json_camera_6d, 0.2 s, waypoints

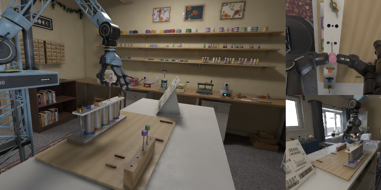R -176 -50 831, -4 98 22, 93 11 -34, 12, tips 0 -21 158, 30 97 176, 0 15 160, -30 94 176. Base. Camera 369, 5 -98 -21
{"arm": {"position": [-0.176, -0.050, 0.831], "rotation": [0.355, -0.189, 0.915, 0.934, 0.110, -0.340], "gripper": 0.012, "thumb": [0.000, -0.021, 0.158], "index": [0.030, 0.097, 0.176], "middle": [0.000, 0.015, 0.160], "ring": [-0.030, 0.094, 0.176]}, "base": [0.000, 0.000, 0.000]}

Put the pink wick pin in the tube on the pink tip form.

{"arm": {"position": [-0.181, -0.005, 0.839], "rotation": [0.355, -0.213, 0.910, 0.935, 0.089, -0.343], "gripper": 0.000, "thumb": [0.000, -0.014, 0.155], "index": [0.030, 0.098, 0.176], "middle": [0.000, 0.005, 0.155], "ring": [-0.030, 0.094, 0.176]}, "base": [0.000, 0.000, 0.000]}
